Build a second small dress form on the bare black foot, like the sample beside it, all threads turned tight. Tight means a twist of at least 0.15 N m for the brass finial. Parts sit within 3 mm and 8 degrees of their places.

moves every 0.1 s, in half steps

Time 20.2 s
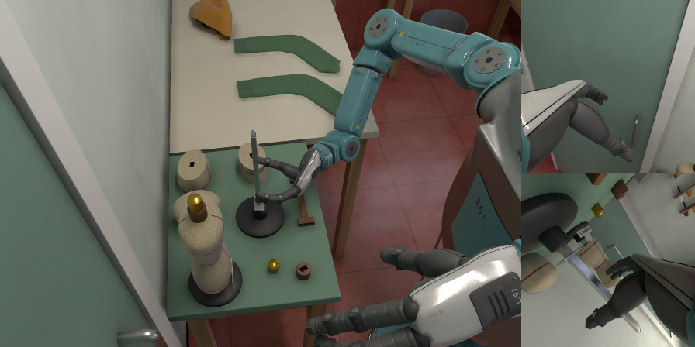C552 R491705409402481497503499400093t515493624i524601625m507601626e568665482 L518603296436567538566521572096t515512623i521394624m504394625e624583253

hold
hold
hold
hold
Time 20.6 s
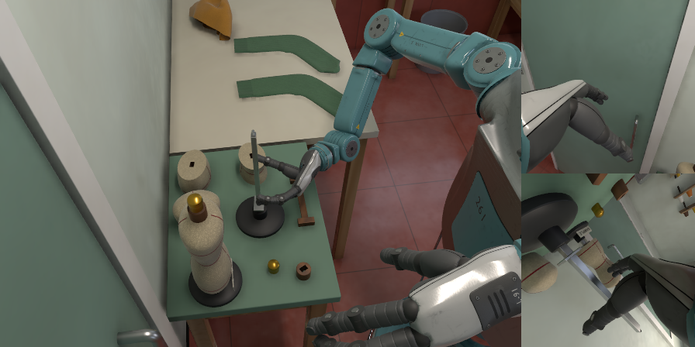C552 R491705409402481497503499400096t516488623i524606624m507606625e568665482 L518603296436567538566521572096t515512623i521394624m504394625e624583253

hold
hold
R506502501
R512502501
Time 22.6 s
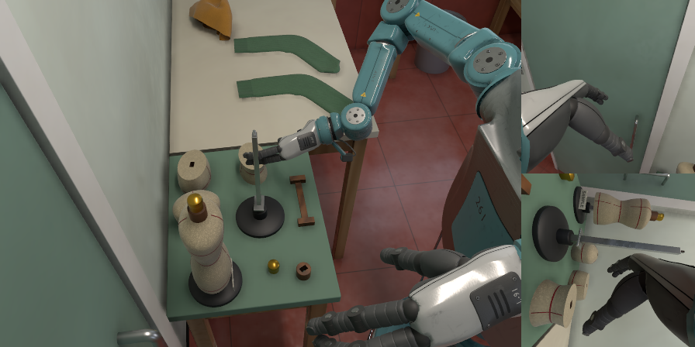C552 R493709436432557545432472432096t516487623i524606624m507606625e576656487 L518603296436567538566521572096t515512623i521394624m504394625e624583254

R435498523462530461500e467484490
R433498521460530461500
R431498520458528463500
R431502520456526465500
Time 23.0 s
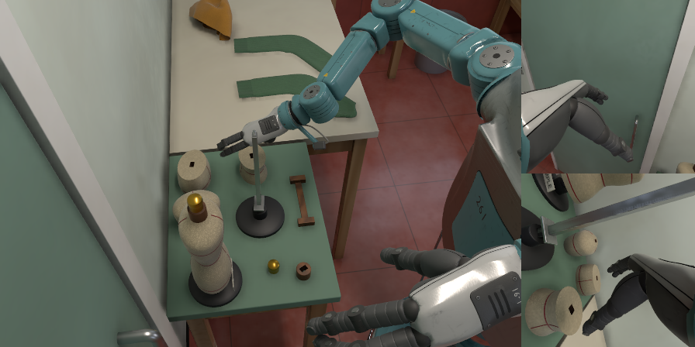C552 R480710440460584537413478456096t516487623i524606624m507606625e568654484 L518603296436567538566521572096t515512623i521394624m504394625e624583254

R431504522453526469500
R431506520453524471500
R433510521451524474500
R435514521448524478500
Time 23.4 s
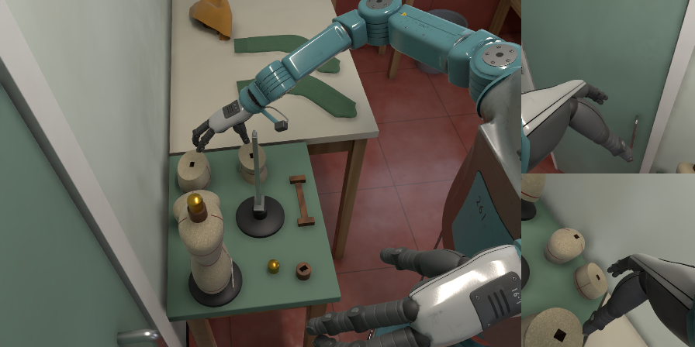C552 R466712443484598510403487478096t516487623i524606624m507606625e559654479 L518603296436567538566521572096t515512623i521394624m504394625e624583254

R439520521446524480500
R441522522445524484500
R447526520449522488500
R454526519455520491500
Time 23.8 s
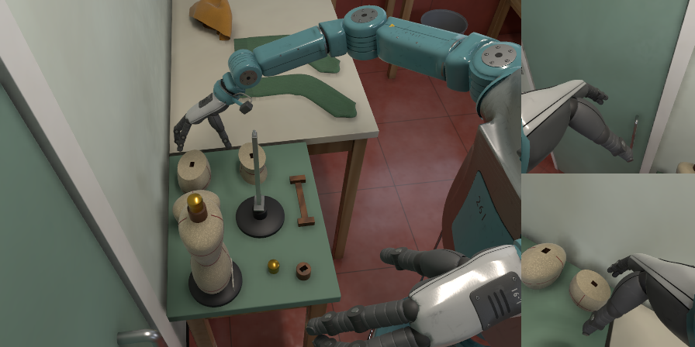C552 R454716446496596474400495498096t516487623i524606624m507606625e551658471 L518603296436567538566521572096t515512623i521394624m504394625e624583254

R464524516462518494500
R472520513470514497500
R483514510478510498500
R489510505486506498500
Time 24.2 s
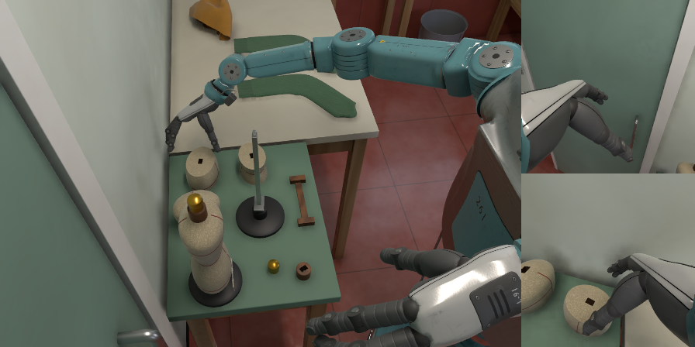C552 R448720447496588453400500508096t516487623i524606624m507606625e545664462 L518603296436567538566521572096t515512623i521394624m504394625e624583254

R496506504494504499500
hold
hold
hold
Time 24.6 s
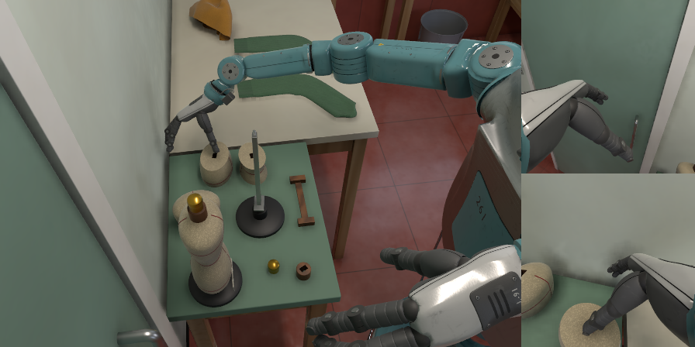C552 R448720448495587450400500510096t516487623i524606624m507606625e544665461 L518603296436567538566521572096t515512623i521394624m504394625e624583254

hold
R504494502502500498500
R512488503506500497500
R523480507513500493500
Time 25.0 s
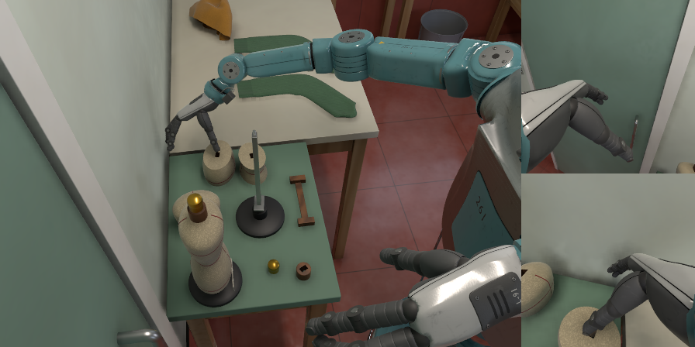C552 R449719448496588452401501510096t516487623i524606624m507606625e545664463 L518603296436567539566521572096t515512623i521394624m504394625e624583253

R535472508519500490500e529456548
R548464505528500487500
R558462503534502486500
R562460501536504488500
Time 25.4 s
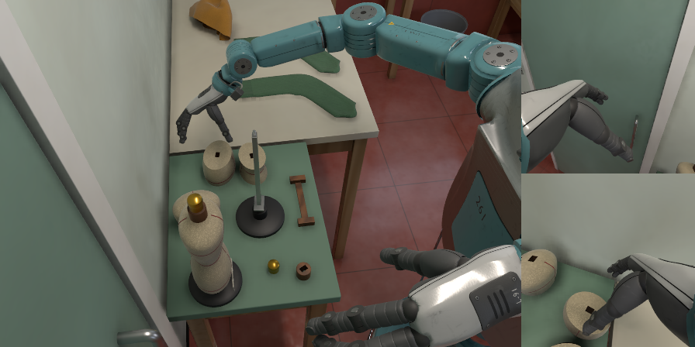C552 R458713450503595469401507511096t516487623i524606624m507606625e552654473 L518603296436567539566521572096t515512623i521394624m504394625e624583253

R563462499536504488500
R555468496533504490500
R543476495527504493500
R529484495519504496500
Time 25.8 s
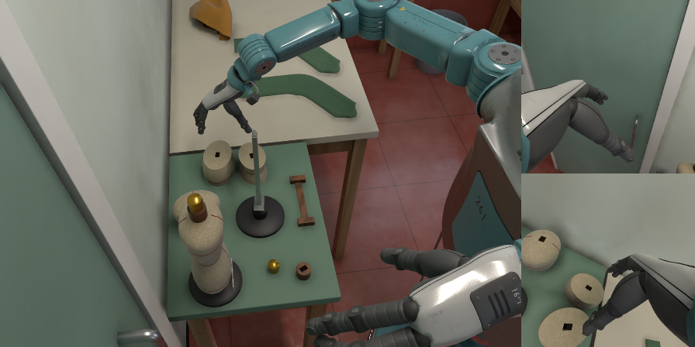C552 R470706450508599492402510517096t516487623i524606624m507606625e557648478 L518603296436567539566521572096t515512623i521394624m504394625e624583253

R519492496512504497500
R508496497506502499500
hold
hold
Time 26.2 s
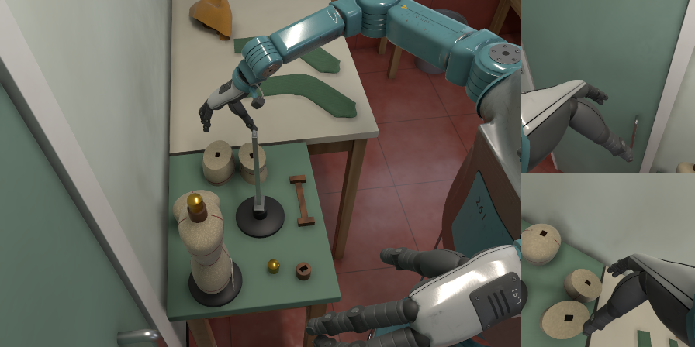C552 R472705450509600498402510519096t516487623i524606624m507606625e558647479 L518603296436567538566521572096t515512623i521394624m504394625e624583253

hold
B501496500
B504484500
B509469500
B512458500
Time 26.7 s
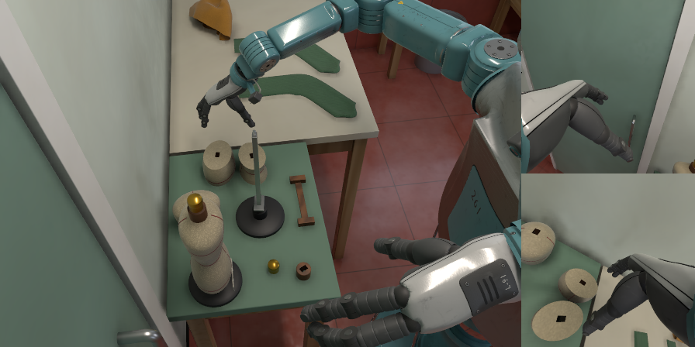C552 R470704456509600498402509519096t516487623i524606624m507606625e555647485 L516603301436566539566521572096t515512623i521394624m504394625e622583260

B512455500
B510461501
B507475501
B503491500
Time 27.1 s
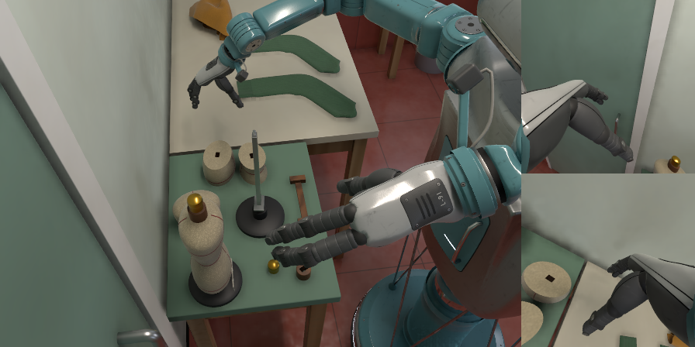C552 R463705473510600497402510519096t516487623i524606624m507606625e548647501 L509603319436567538566521572096t515512623i521394624m504394625e616583276

hold
hold
hold
hold
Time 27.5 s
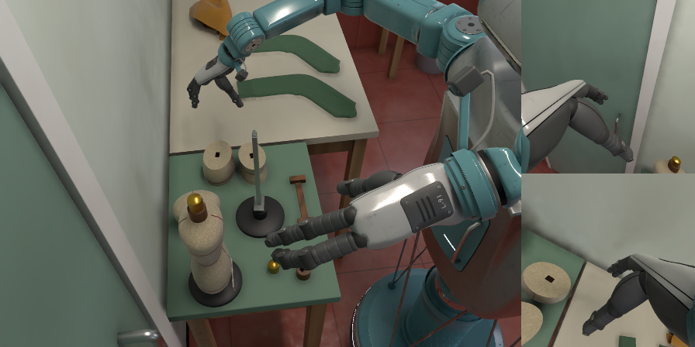C552 R463705472509600498402510519096t516487623i524606624m507606625e548647500 L509603318436567538566521573096t515512623i521394624m504394625e616583275

hold
hold
hold
hold
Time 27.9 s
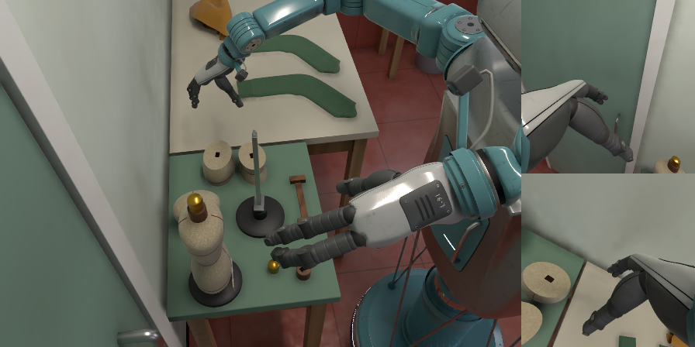C552 R463705472509600498402510519096t516487623i524606624m507606625e548647501 L509603318436567538566521572096t515512623i521394624m504394625e616583275

R495504491504500498500
R492506481508500497500
R486512464515502494500
R480518449521502492500
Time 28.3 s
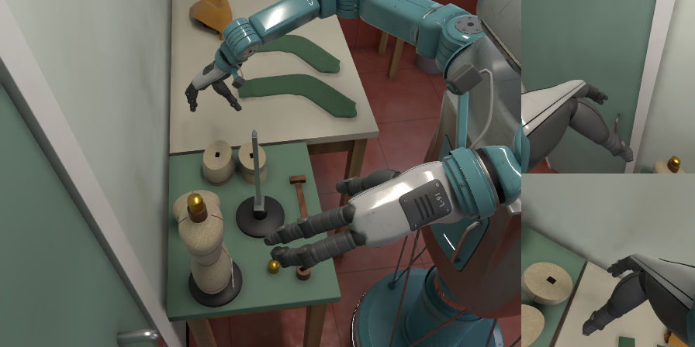C552 R462706469512599503403511520096t516487623i524606624m507606625e544648497 L509603318436567538566521572096t515512623i521394624m504394625e616583276

R476528427529504491500
R477536415536504488500
R482540407538504486500
R486540410538504488500e429514379
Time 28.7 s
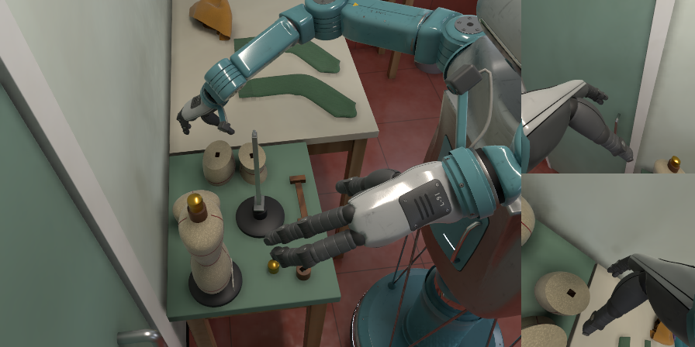C552 R458713453520595525404514526096t516487623i524606624m507606625e529650479 L509603318436567538566521573096t515512623i521394624m504394625e616583276

R491536420531504491500e448514389
R497528437525502493500e464516407
R503522458517502494500e481514437
R505516474510500497500
